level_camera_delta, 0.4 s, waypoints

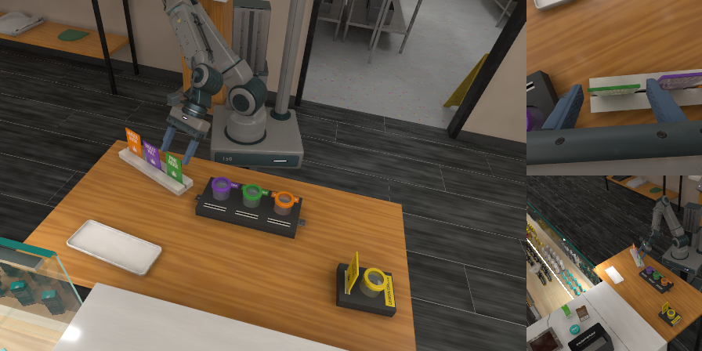R -185 638 747, -35 80 -48, -81 -1 58, 72. Camera 748, 7 68 73, 100 -10 0

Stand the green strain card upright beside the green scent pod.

R499515498500500500500
